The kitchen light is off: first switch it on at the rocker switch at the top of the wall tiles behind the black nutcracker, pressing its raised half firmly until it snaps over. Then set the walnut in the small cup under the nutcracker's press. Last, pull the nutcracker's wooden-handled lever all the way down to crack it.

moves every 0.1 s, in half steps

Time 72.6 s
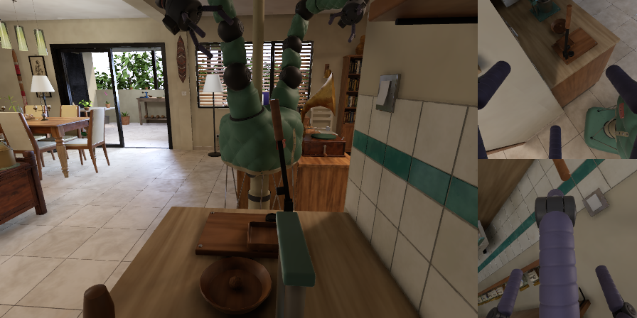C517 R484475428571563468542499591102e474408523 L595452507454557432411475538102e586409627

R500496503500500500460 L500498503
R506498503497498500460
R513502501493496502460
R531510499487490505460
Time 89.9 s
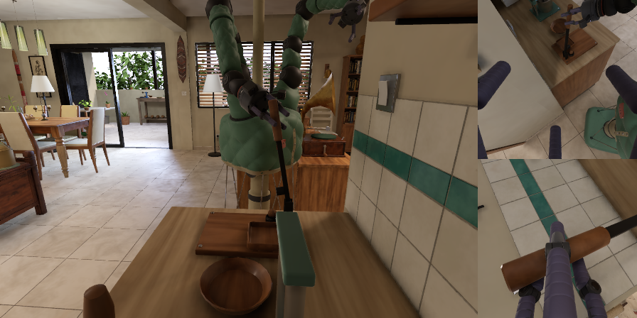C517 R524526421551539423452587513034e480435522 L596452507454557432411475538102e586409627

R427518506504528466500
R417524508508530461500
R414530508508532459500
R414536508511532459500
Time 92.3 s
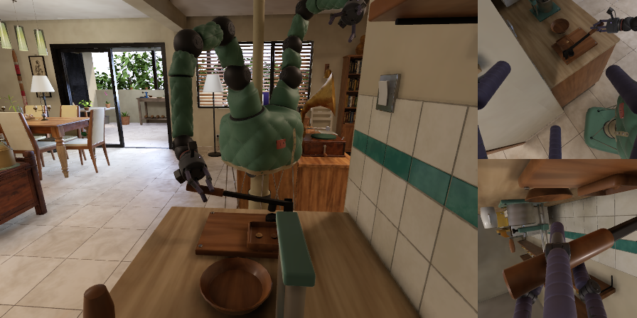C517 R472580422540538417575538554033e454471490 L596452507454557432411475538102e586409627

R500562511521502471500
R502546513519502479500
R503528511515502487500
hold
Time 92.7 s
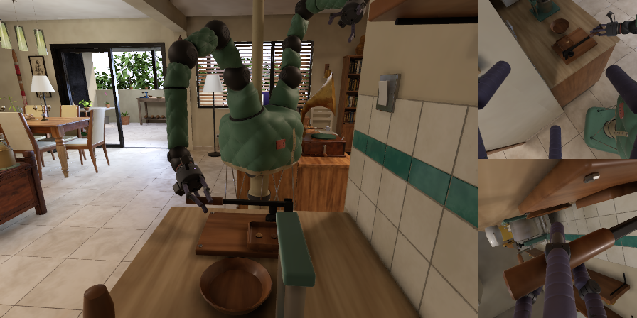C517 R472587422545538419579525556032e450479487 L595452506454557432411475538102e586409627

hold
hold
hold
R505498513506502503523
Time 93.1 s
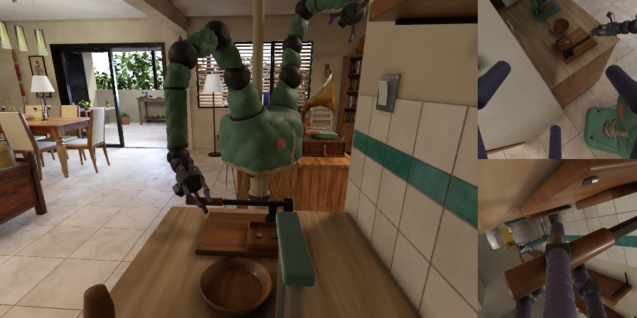C517 R472588422546539420580523556032e450479487 L595452507454557432411475538102e586409627

R505488513502502507500
R505468513495502517500
R508448512488500527500
R510428510482500535500
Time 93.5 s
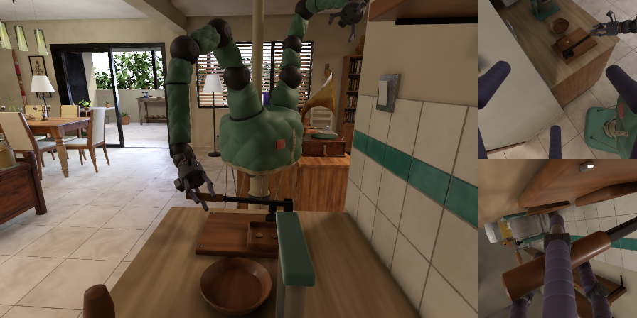C517 R473583423542540418577532555058e452475489 L595452507454557432411475538102e586409627

R510416504477498539500
R514412502473496541500
R519410506473494541500
R518406522473492541500
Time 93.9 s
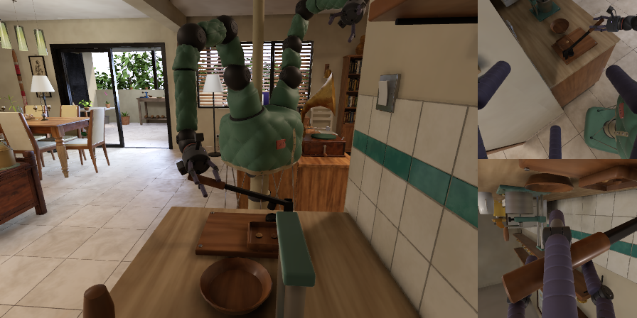C517 R475570423535537414567554551060e457464493 L595452506454557432411475538102e586409627

R513402545475490539540
R502404575479492535540
R490408599481492529540
R483416610485494525540
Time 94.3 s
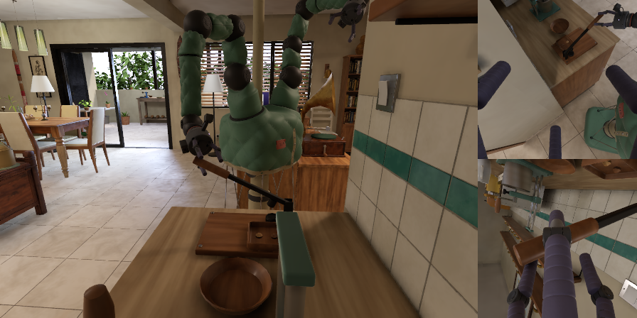C517 R475556434533533412553571547061e462452503 L595452507454557432411475538102e586409627

R480424607488494519540
R485440584489496515537
R490456561493496510500
R494472536
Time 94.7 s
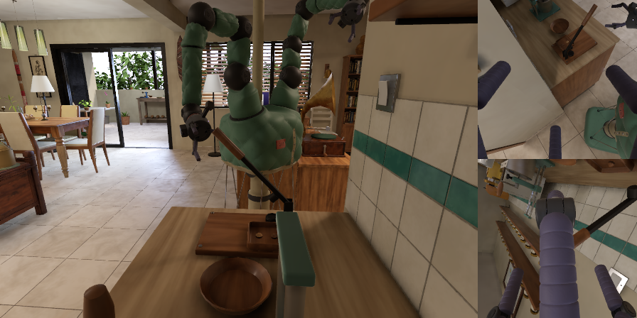C517 R472548446532532411546577544100e464443512 L596452507454557432411475538102e586409627

R496484519
hold
hold
hold
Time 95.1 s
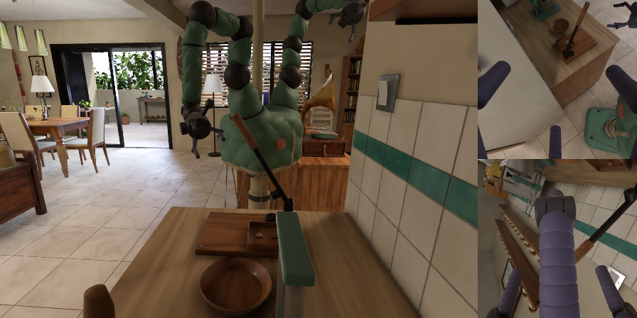C517 R472547447533531411546577544102e465442513 L596452507454557432411475538102e586409627

hold
hold
hold
hold
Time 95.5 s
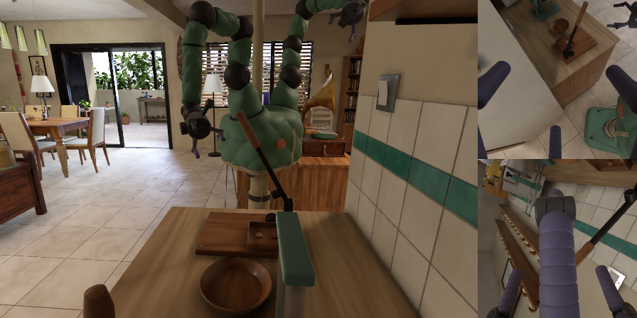C517 R472547447533531411546577544102e465442513 L596452507454557432411475538102e586409627

hold
hold
hold
hold
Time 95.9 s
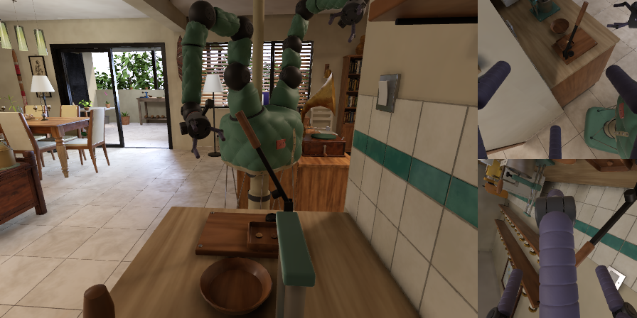C517 R472547447533531411546577544102e465442513 L596452507454557432411475538102e586409627

hold
hold
hold
hold
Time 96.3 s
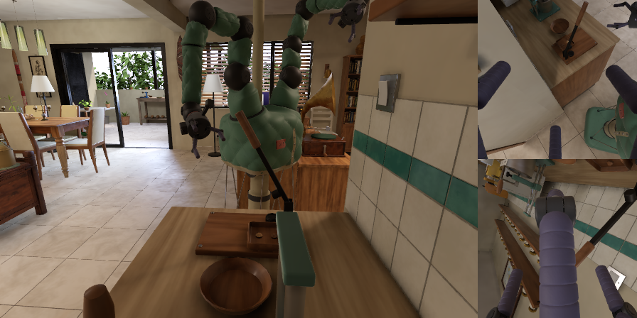C517 R472547447533531411546577544102e465442513 L596452507454557432411475538102e586409627

done
